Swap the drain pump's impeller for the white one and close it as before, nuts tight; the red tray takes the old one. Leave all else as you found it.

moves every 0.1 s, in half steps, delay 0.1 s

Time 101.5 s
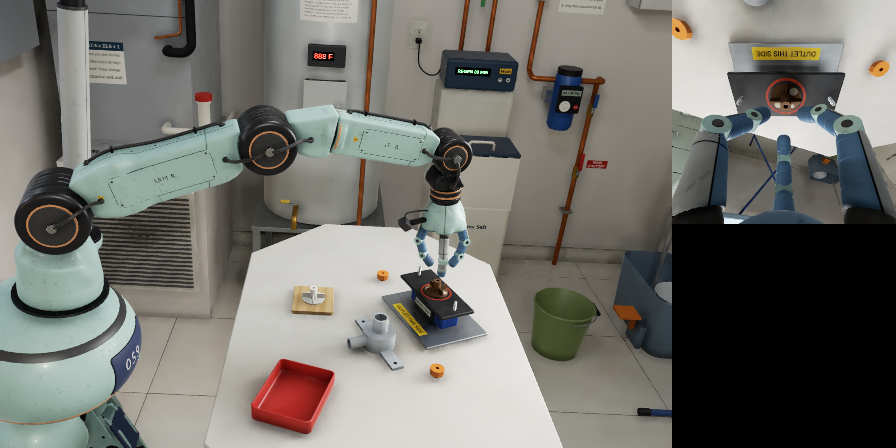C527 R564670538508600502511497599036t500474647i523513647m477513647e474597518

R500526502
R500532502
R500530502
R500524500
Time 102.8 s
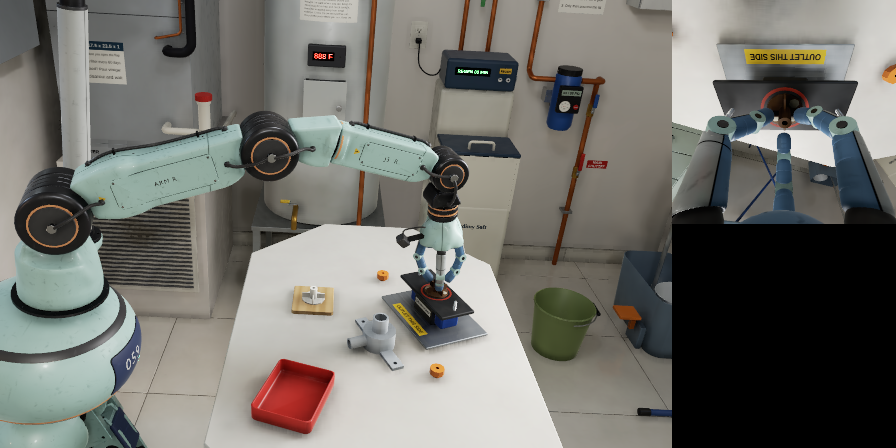C527 R563679538508600502511497599027t500479647i518510647m481511647e475600518

R500504500t500505500i495497500m504498500
Rt500505500i495497500m504497500
Rt500505500i499500500m504497500
Rt500505500m504497500
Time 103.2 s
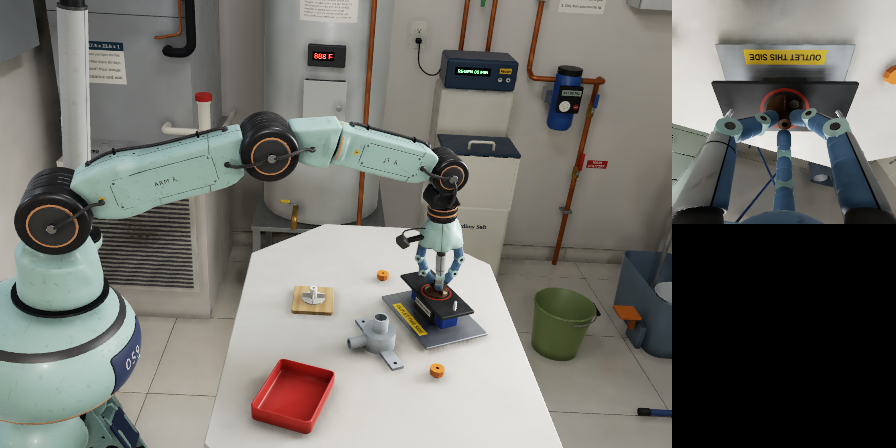C527 R563680538508600502511497599015t500485647i513508648m486508647e475600518

Rt500500499i500500499m505498500
Rm505498500
Rt500505498i495497498m503498498
Rt500511496i489493494m509495494
Rt500514494i485491491m513493491
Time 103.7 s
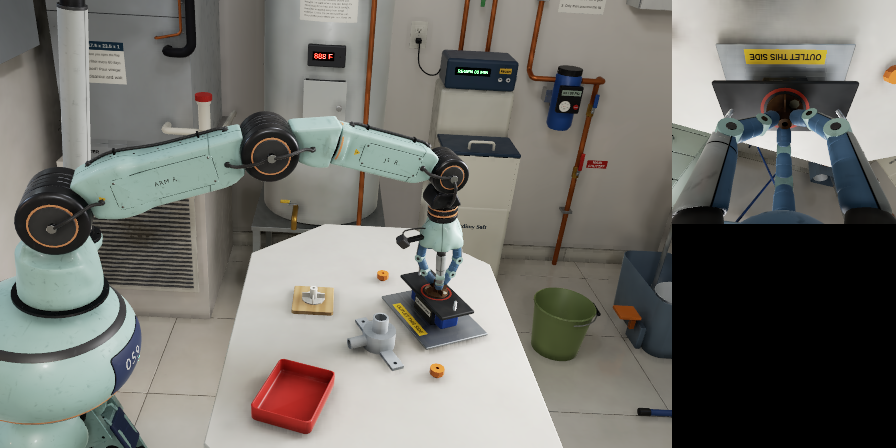C527 R563680538508600502511497599012t500486647i514508647m489506647e475600518

hold
R500496502i486491492
R500494502
R500490500t500513494i485490492m514493492
R500486500500500500500t500514493i483489490m516492491
R500484500t500516492i481488488m517491489
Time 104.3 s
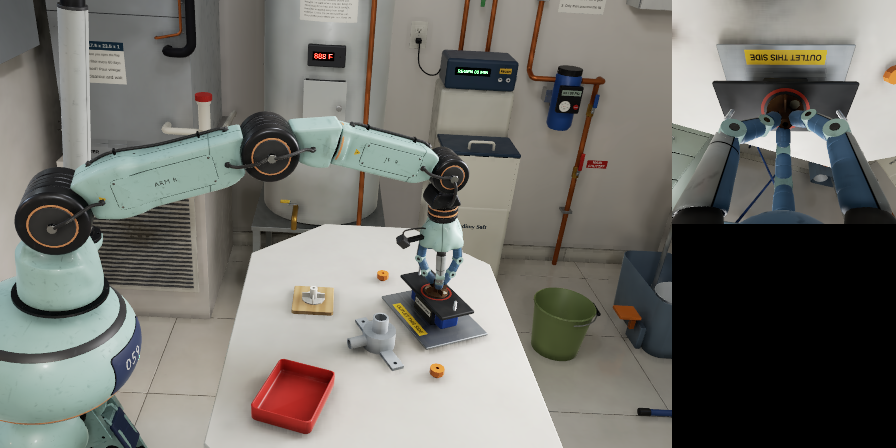C527 R563679538508600502511497599010t500488647i513508647m490505646e475600518

R500482500i480487487
R500480500
R500478500
R498472500
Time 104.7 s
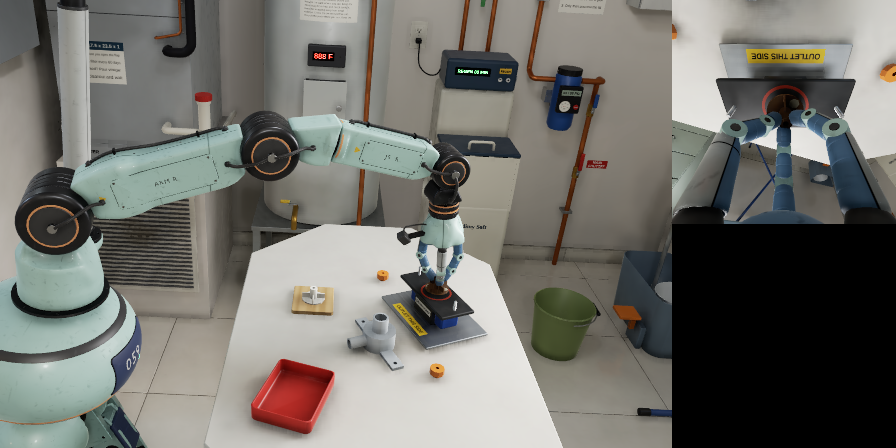C527 R564677538507600502511498599009t500489647i513508647m491505646e475600518

R498472500
R498478500
R500490500
hold
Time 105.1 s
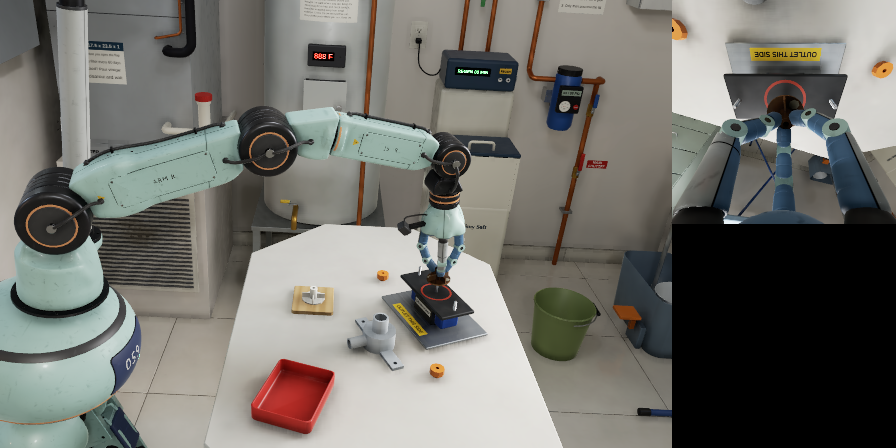C527 R563672538508600502511497599009t500489647i513508647m491505646e474598518

hold
R498504500
hold
hold
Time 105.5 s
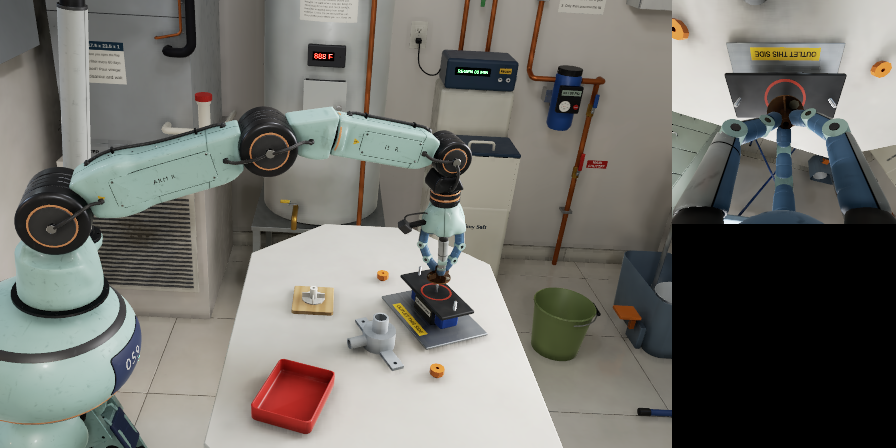C527 R563671538508600502511497599009t500489647i513508647m491505646e474598518

hold
R488496488501504494500t501514493i481489488m514492491
R473490474502508486500t501513493i482489489m513493492
R457490460503512478500t501513493
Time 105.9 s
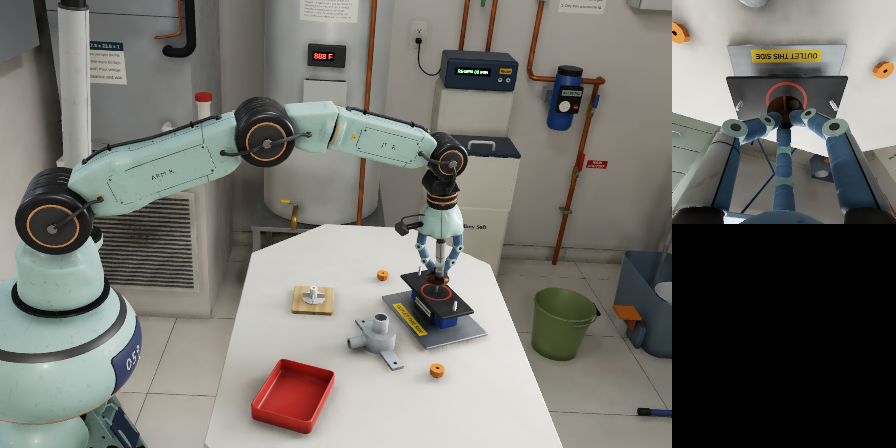C527 R562671537511599502513497599009t500489647i513508647m491505646e473594518

R447498450506514475500t501512494i483489490m512494493
R438502443506516471500t501512494i484490490
R429506431508518469500t501511494
R420508426508520471500t501511494
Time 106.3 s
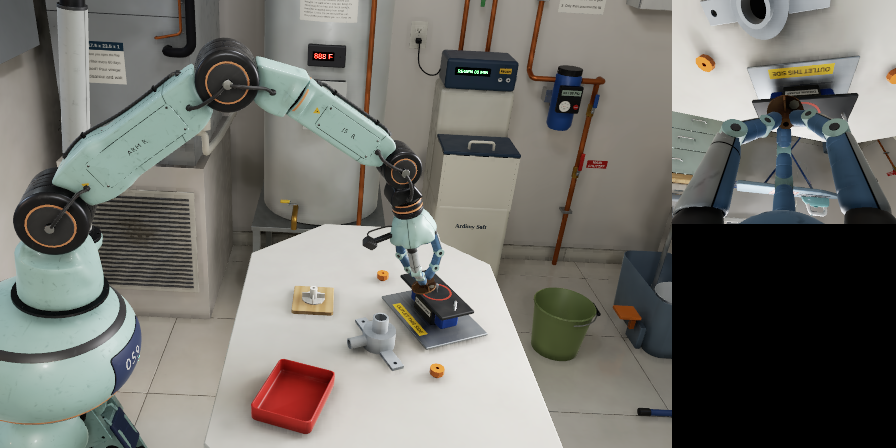C527 R551670526532595504522488597009t500489647i513508647m491505646e459568511

R416510421507520477500t501511494m511494493
R418514424506520487500
R422516424503520496500
R424516424502520500500
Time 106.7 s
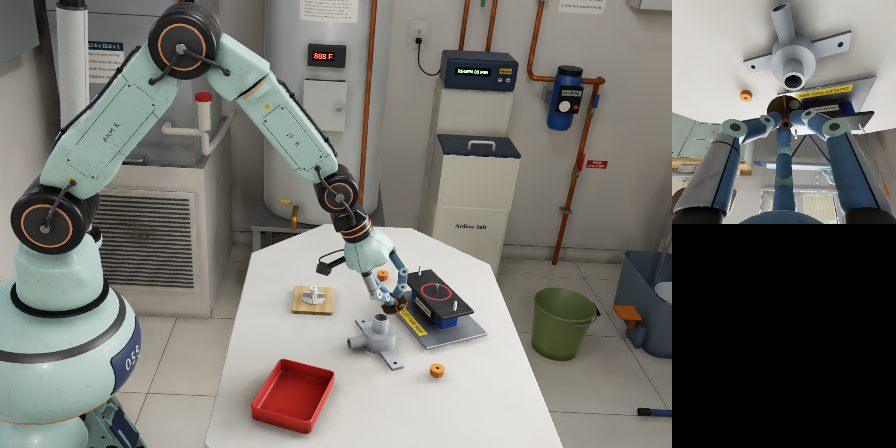C527 R533672509547588503535479591009t500489647i513508647m490505646e445553503

R426516425504522503500
R428516425503522507500
R432516428504520513500
R435516430505518519500
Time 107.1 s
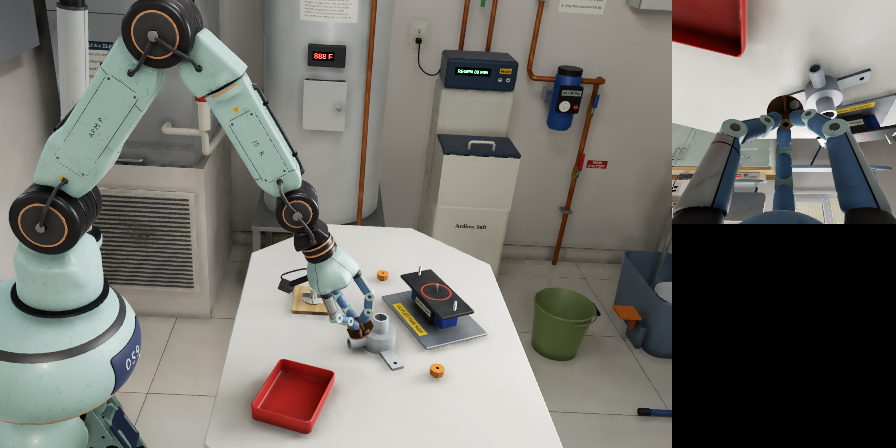C527 R516675493545589498549478584009t500489647i513508647m490505646e438548497

R436520428508518531500
R438522426508518542500
R441522431506518543500
R446520438504516541500
